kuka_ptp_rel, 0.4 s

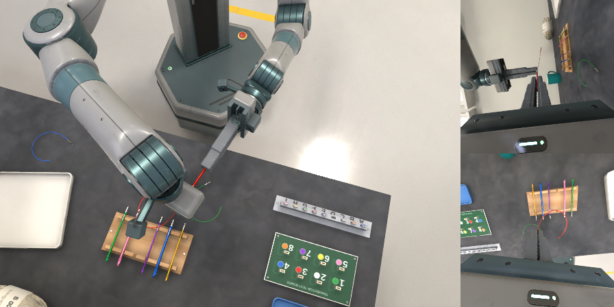R joints 98 40 -87 54 90 -101 74, 750 -442 1023, 0 0 -100, -86 -50 0, 2. L joints 41 -14 -41 82 -142 31 74, 694 -342 1013, 50 -86 0, 0 0 -100, 4. Torso joints 654. Camera 947 -422 1775, -31 17 -94, 48 88 0

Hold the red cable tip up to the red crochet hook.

R: PTP_REL {A1 0.06, A2 -0.01, A3 0.00, A4 -0.03, A5 0.01, A6 -0.06, A7 -0.02}
R: GRIP(0.0)
L: PTP_REL {A1 0.86, A2 0.03, A3 -0.79, A4 -0.95, A5 -0.11, A6 -0.83, A7 0.98}
L: GRIP(0.1)
